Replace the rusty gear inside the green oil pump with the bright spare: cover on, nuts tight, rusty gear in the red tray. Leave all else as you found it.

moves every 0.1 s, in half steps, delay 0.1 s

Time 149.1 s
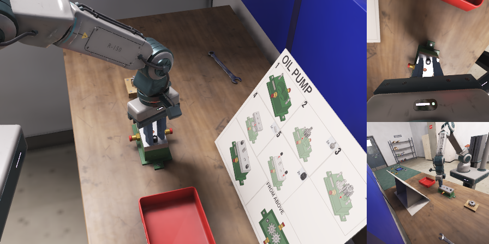C544 R485692435500600500409500458022e425581395

R500500500500622500500
R500500500500622500500
R500498500499622498500
R500498500499622498500
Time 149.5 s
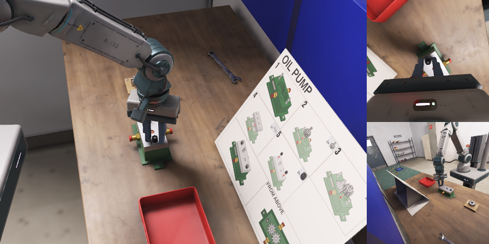C544 R485691435500600500409500542022e422580402

R500500500499622498500
R500500500500622500500
R500500500500622500500
R500500500499622498500
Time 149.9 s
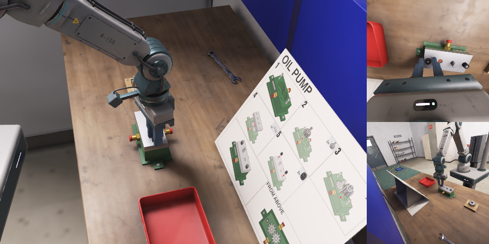C544 R485691435500600500473500596022e420579408

R500500500499622498500
R500500500499622498500
R499500498500624500500e495500521
R500500500500624500500
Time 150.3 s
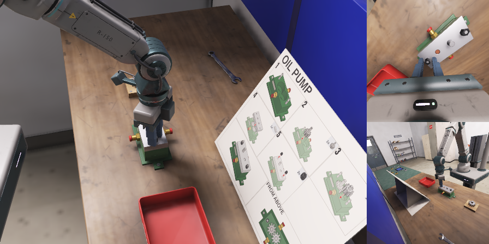C544 R485692435500600500556500583022e418578414

R500500500499622498500
R500500500499622498500
R500500500499622498500
R500500500500622500500
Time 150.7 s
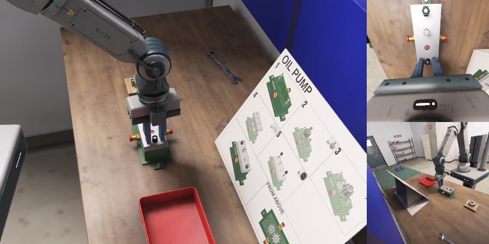C544 R485692435500600500599500510022e417578420

R500500500500622500500
R500500500499610498500
R500500500499586498500
R500500500500554500478
